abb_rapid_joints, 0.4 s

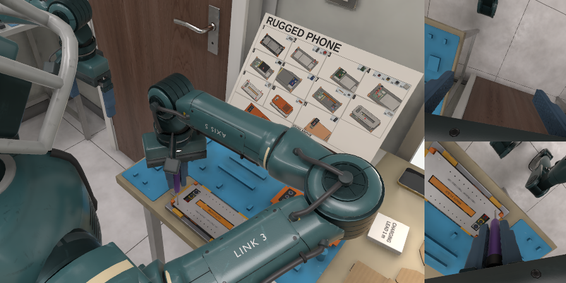R joints 109 24 -91 119 -72 88 -145, 323 -36 947, 0 0 -100, -85 52 0, 14. L joints 133 62 -107 128 118 -97 73, 318 239 1003, 1 2 -100, -15 99 2, 110. Torso joints 290. Base. Camera 15 -400 1495, 55 49 -68, 68 -73 3
T_ROB_R: MoveAbsJ [108.9,24.2,-90.7,118.7,-71.6,87.8,-144.5], vmax, fine, tool0;
T_ROB_R: g_MoveTo 14.4;
T_ROB_L: MoveAbsJ [133.4,62.3,-106.5,127.9,118.2,-96.8,72.9], vmax, fine, tool0;
T_ROB_L: g_MoveTo 110.0;
Set_torso [289.9];
Set_base [0.0,0.0,0.0];

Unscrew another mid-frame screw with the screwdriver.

T_ROB_R: MoveAbsJ [114.0,24.1,-94.1,118.3,-68.2,84.9,-113.0], vmax, fine, tool0;
T_ROB_R: g_MoveTo 0.0;
T_ROB_L: MoveAbsJ [133.3,62.2,-106.6,127.9,118.1,-96.7,72.9], vmax, fine, tool0;
Set_base [-0.1,-0.2,0.0];
